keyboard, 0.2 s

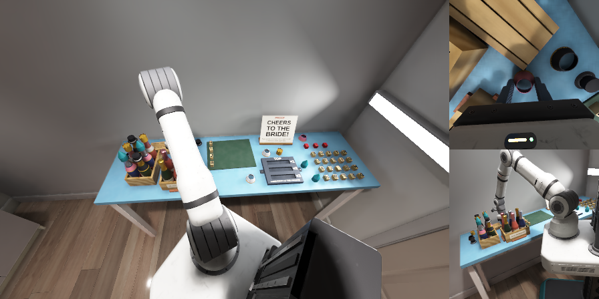R -268 740 623, 0 100 0, 62 0 78, 43. Base. Head -57 49. Camera 765, 0 75 66, 100 0 0

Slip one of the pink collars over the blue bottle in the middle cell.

> a2 r38 s7 x1
